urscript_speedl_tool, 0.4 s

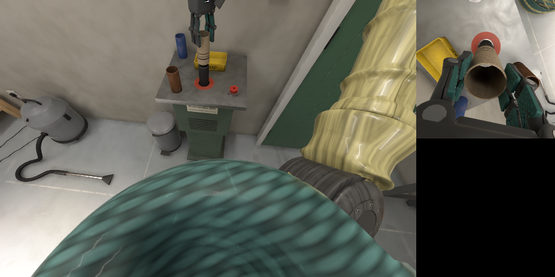R -21 313 638, 0 100 0, -80 0 -60, 51. Base. Head -23 60. Camera 1411, 0 87 50, 100 0 0

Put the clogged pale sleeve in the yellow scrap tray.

speedl(in_tool([-0.079, -0.099, -0.070, 0.00, 0.00, 0.00]), a=5)
rq_move(161)
set_base([0.000, 0.000, 0.000])
set_head([0.00, 0.00])
